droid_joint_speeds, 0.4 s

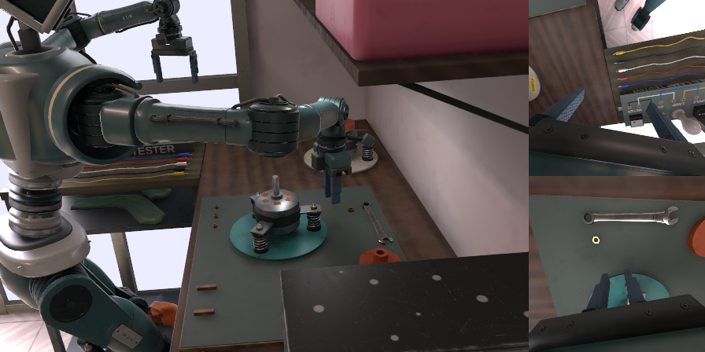R joints 86 59 -100 84 -91 78 51, 499 -377 885, 0 -1 -100, -42 -91 1, 27. L joints 102 43 -86 96 -80 102 -100, 473 204 1082, 0 0 -100, -45 89 0, 110. Torso joints 399. Base. Camera -297 -1071 1455, 58 69 -44, 74 -67 -6

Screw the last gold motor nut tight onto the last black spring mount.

[-0.18, -0.47, 0.04, -0.83, 0.08, -0.12, -0.99, 0.76, 0.00, 0.00, 0.00, 0.00, 0.00, 0.00, 0.00, 0.00, 0.000, 0.000, 0.000, 0.000]
